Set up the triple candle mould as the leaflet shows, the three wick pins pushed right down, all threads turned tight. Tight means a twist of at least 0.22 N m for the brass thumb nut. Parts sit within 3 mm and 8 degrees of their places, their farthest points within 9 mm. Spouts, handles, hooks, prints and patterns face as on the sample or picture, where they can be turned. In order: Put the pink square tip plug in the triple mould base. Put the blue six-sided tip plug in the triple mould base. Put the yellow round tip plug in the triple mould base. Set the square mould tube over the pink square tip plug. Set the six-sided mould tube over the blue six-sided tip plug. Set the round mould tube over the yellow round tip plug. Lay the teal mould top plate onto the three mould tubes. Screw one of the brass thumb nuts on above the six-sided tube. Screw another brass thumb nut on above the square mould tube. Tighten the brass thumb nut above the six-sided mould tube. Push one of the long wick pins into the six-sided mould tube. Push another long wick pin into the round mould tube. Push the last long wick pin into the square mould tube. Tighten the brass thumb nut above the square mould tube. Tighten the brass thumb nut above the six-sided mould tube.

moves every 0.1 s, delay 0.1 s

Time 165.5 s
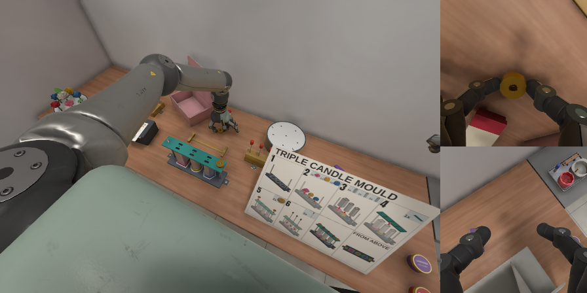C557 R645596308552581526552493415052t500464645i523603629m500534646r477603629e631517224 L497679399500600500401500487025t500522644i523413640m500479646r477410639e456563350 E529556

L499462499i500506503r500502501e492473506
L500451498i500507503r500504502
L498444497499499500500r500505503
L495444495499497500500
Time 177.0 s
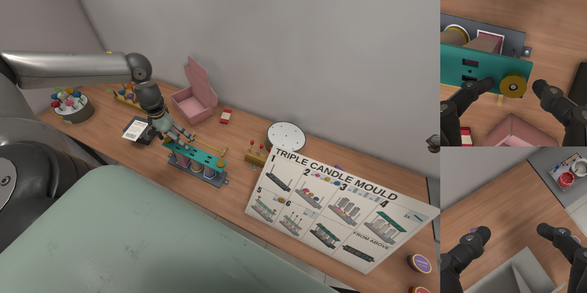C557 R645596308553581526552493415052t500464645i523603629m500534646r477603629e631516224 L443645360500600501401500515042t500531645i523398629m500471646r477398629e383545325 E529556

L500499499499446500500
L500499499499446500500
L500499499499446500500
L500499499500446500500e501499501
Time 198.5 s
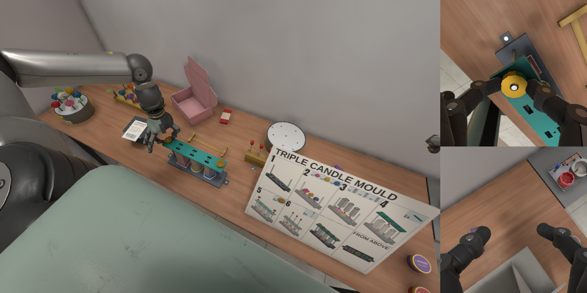C557 R645597308553581526552493415052t500464645i523603629m500534646r477603629e631516224 L443645359500600500593500537023t500522644i523412641m500481646r477422645e384544325 E529556

L500499499501533500500
L500499498
hold
hold
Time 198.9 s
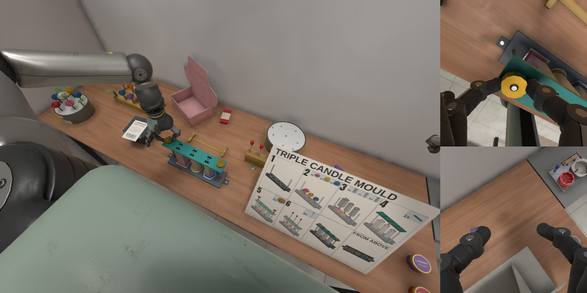C557 R645597308553581526552493415052t500464645i523603629m500534646r477603629e631516224 L443646360500600500600500501023t500522644i523412641m500481646r477422645e384545326 E529556

L500499498500517500500
L500499498500530500500
L499499499500523499500
L499499499
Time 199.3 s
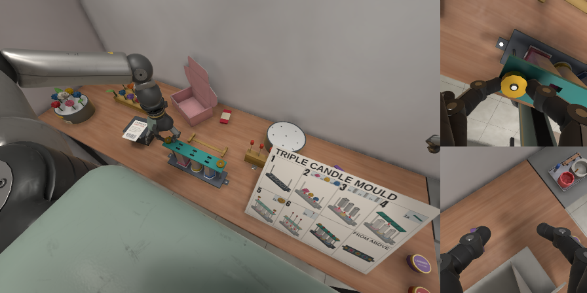C557 R645597308553581526552493415052t500464645i523603629m500534646r477603629e631516224 L443646359499600500597501477023t500522644i523412641m500481646r477422645e384545326 E529556

L500499499501504500500
hold
hold
Lt500477490m500534483
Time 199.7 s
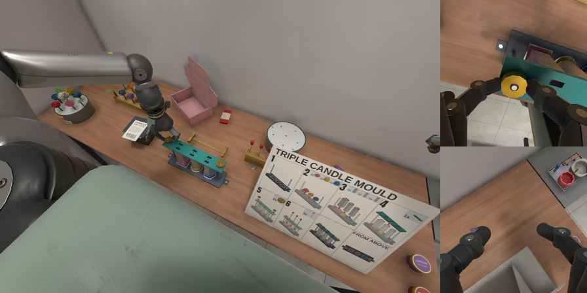C557 R645597308553581526552493415052t500464645i523603629m500534646r477603629e631516224 L443646360499600500597501474023t500522644i523412641m500481646r477422645e384545326 E529556

Lt500492497m500513496
Lt500501500m500500501
Lm500499500
hold
Lt500500499m500500499
Lt500502500m500499499
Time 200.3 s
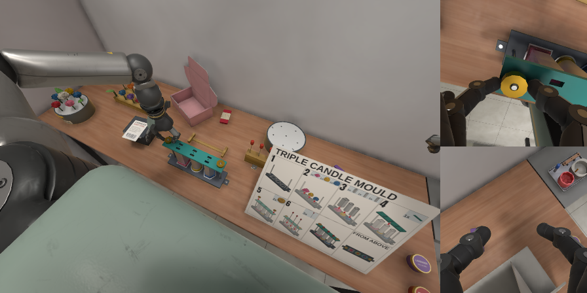C557 R645597308553581526552493415052t500464645i523603629m500534646r477603629e631516224 L443645360500600500596500472028t500524644i523412641m500478647r477422645e384545326 E529556

L499499498t500507500i500495497m500493499r500492496
Lt500510501i500492494m500490500r500486492
Lt500508501i500490492m500492501r500486492
Lt500503501m500497501r500487491
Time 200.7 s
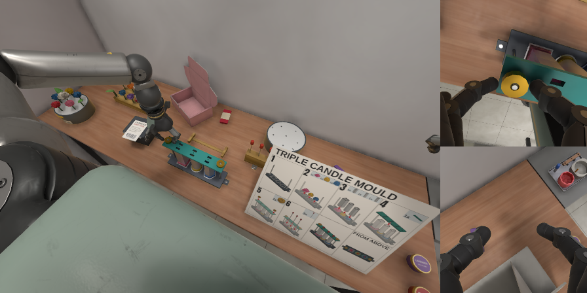C557 R645597308553581526552493415052t500464645i523603629m500534646r477603629e631516224 L442645359500600500596500472041t500531644i523408638m500471646r477413641e384545325 E529556

Lr500489492
L500499499500498500500i500495496r500491493
L500498499500490500500i500496497r500494495
L500496499500483500500i500495496
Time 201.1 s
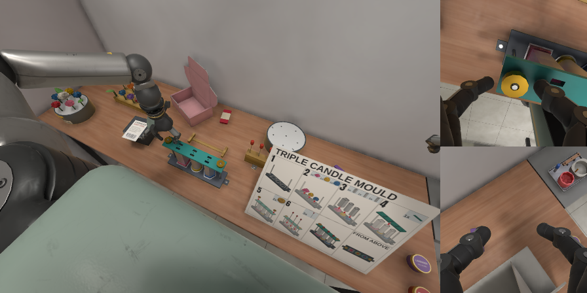C557 R645597308553581526552493415052t500464645i523603629m500534646r477603629e631516224 L442645360500600500597500475045t500532645i523405636m500470647r477400631e384545325 E529556

L500491499500487500500
L500485498i500496496r500499499
L500483498i500496496
L500484499500500500500
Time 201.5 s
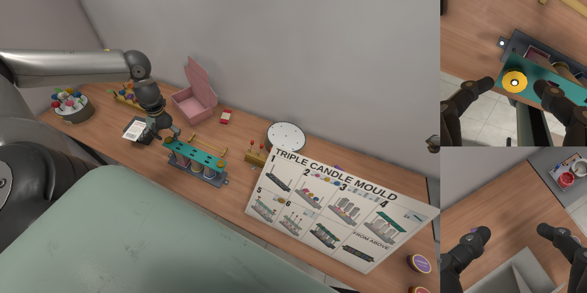C557 R645597308553581526552493415052t500464645i523603629m500534646r477603629e631516224 L443641359500600500599500489044t500532645i523402633m500470647r477398630e383544324 E529556

L500490499i500498498r500498498
Li500495496r500498498
hold
hold
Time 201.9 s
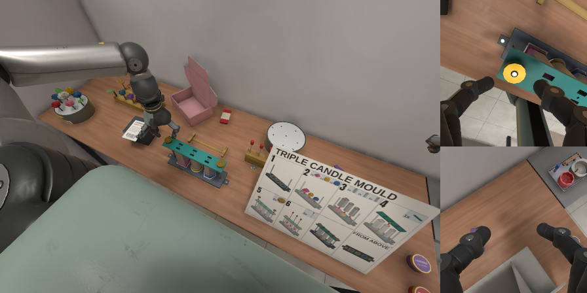C557 R645597308553581526552493415052t500464645i523603629m500534646r477603629e631516225 L442638360500600500599500489044t500532645i523402633m500470647r477399631e382544324 E529556

L508499495500498500500e507495506
L518499489500496500500i500498498e511492511
L528499484500494500500
L536499480500492500500
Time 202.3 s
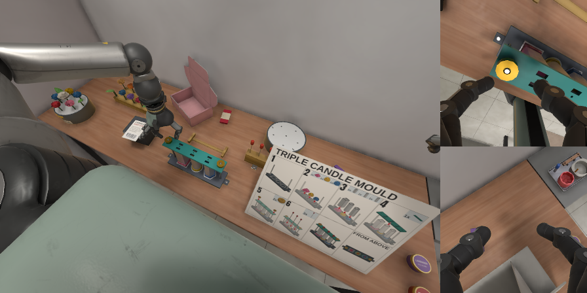C557 R645596308553581526552493415052t500464645i523603629m500534646r477603629e631516224 L448637357500600500600500493044t500532645i523399630m500470647r477399631e386541328 E529556

L542499477500490500500i500498498
L544499475500489500500i500497497
L544499475500489500500
L545499475500490500500e545492527
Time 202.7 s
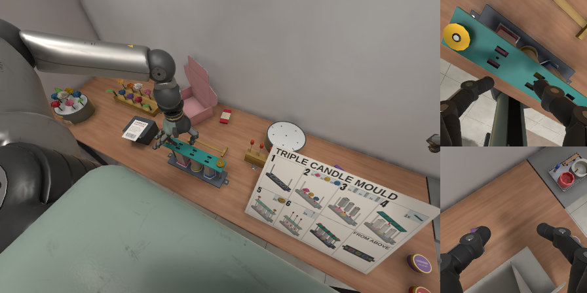C557 R645596308553581526552493415052t500464645i523603629m500534646r477603629e631516224 L465637347500600501600500508044t500532645i523399631m500470647r477399631e400538339 E529556

L545499475499490500500e548492525
L544499476499489500500e547495522
L541499477500490500500e546498518
L537498479500491499500e543498513
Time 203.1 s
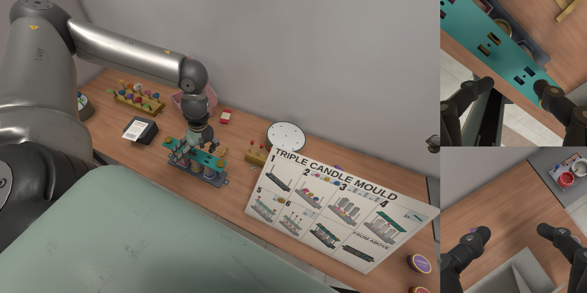C557 R645597308553581526552493415052t500464645i523603629m500534646r477603629e631517224 L484638337499600500597501524044t500532645i523399631m500470647r477399631e421537348 E529556

L529499483500493499500
L520499488500495500500
L510500493500497500500
hold
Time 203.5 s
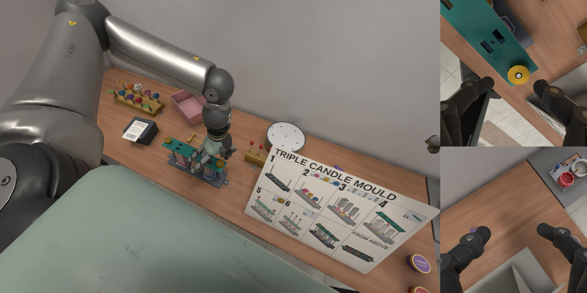C557 R645597308552581526552493415052t500464645i523603629m500534646r477603629e631516224 L496638331499600500595501532044t500532645i523399631m500470647r477399631e432536351 E529556

hold
hold
hold
hold
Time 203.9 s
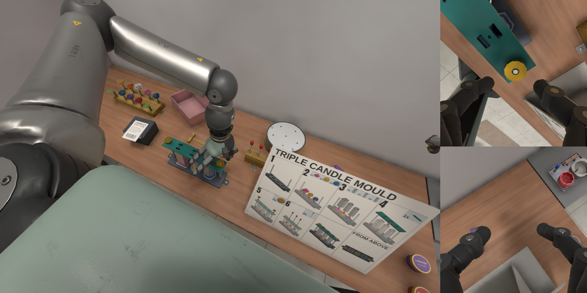C557 R645597308552581526552493415052t500464645i523603629m500534646r477603629e631516224 L496638331500600500594500533044t500532645i523399631m500470647r477399631e432536351 E529556

L499499500
hold
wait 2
L499500500500481500500
L499499500500461500500
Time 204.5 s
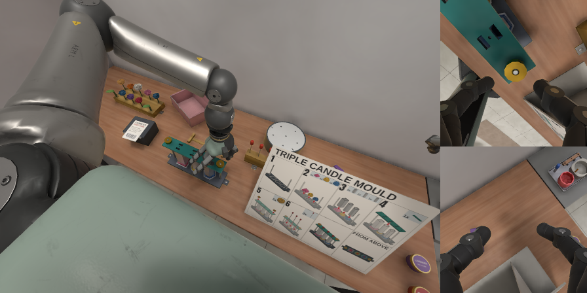C557 R645597308552581526552493415052t500464645i523603629m500534646r477603629e631516224 L496638331500600500590500543044t500532645i523399631m500470647r477399631e432537351 E529556

L499499499500454500500e499503500
L499499499500453500500
L499499499500453500500e502494500
L499499499500457500500e503491500
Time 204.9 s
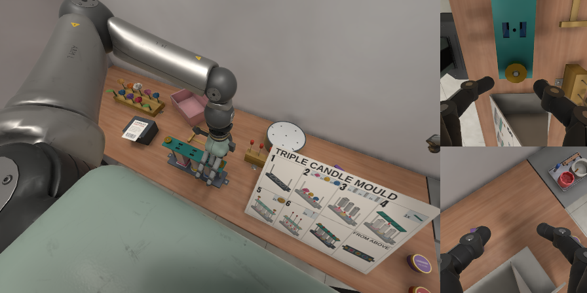C557 R645596308552581526552493415052t500464645i523603629m500534646r477603629e631516224 L496637331500600500542500591044t500532645i523399631m500470647r477399631e431536351 E529556

L499499499500473500500
L499500499
L499499499500498500500
hold
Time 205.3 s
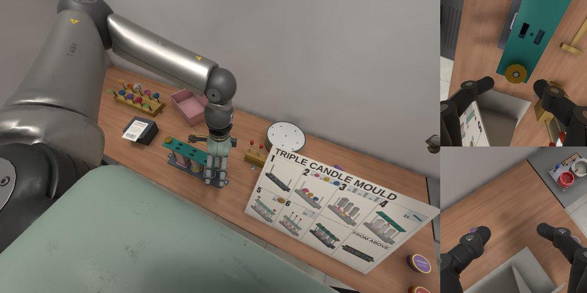C557 R645597308552581526552493415052t500464645i523603629m500534646r477603629e631516224 L496637331500600500519500598044t500532645i523399631m500470647r477399631e432536351 E529556

hold
L500503500500497500500
L500506501500494500500
L499510501500493500500
